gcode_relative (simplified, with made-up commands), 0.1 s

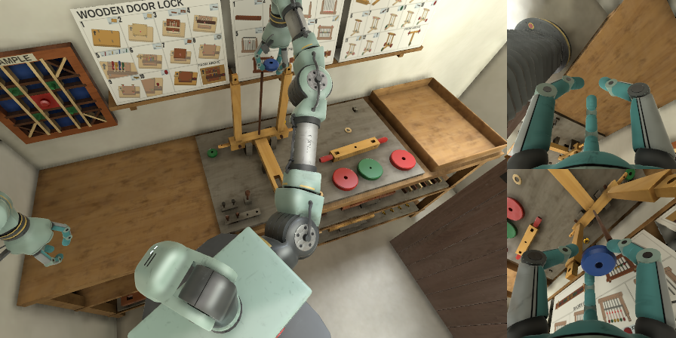R 479 -603 1253, 6 -1 -100, 98 -18 7, 53, tips 0 -31 145, 33 15 146, -34 15 146. L 474 231 1074, 0 0 -100, 71 71 0, 27, tips 0 22 146, 19 -11 146, -19 -11 146. Base. Camera -39 -3 1780, 40 -40 -83, -69 -72 2

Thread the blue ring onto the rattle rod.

T1 G91 G1 X0.5 Y3.1 Z0.3 A0.0 B0.0 C0.0 S38.2
T2 G91 G1 X0.0 Y0.0 Z0.0 A0.0 B0.0 C0.0 S27.2
